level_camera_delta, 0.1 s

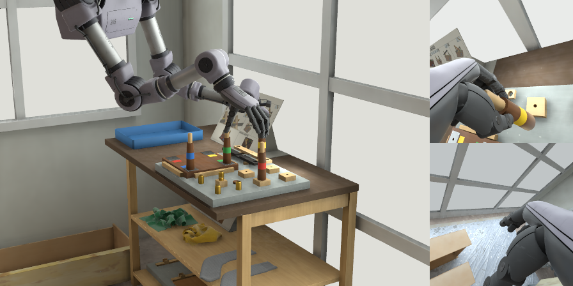R 88 481 1870, 0 100 0, 94 0 -35, 96, tips 15 -12 123, 26 105 124, 5 106 125, -16 106 122, -40 102 103. L 186 674 2577, 0 100 1, -44 1 -90, 20, tips 15 -29 124, 22 -65 125, 5 -63 125, -12 -43 56, -28 -40 51. Base. Camera 1716, 0 27 96, 100 0 0

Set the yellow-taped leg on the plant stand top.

R500501501500500500500 L499500501500500500485t502482494i499511497m500509497r500500500l500500500 B483513499
